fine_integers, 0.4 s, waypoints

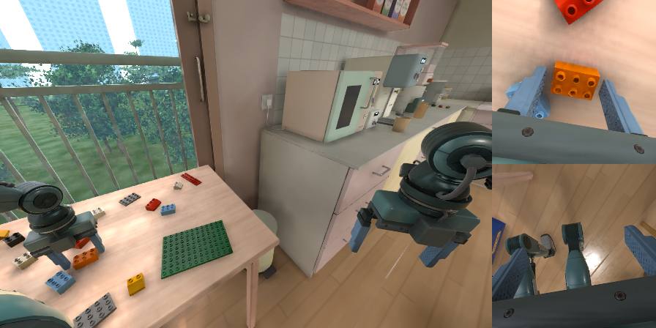R 366 -198 168, 0 0 -100, 0 -100 0, 110. L 278 518 22, 1 0 -100, 78 -62 1, 62. Base. Head 14 29. Camera 118 21 462, 85 20 -49, 23 -97 0
36634,-19823,16821,-31416,3,-2,11000,27758,51850,2192,28245,13658,66,6206,0,0,0,2360,5077

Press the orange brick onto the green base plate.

36634,-19829,16818,-31416,5,-1,11000,27757,51849,1692,28252,13666,75,6206,-10,0,0,2360,5077
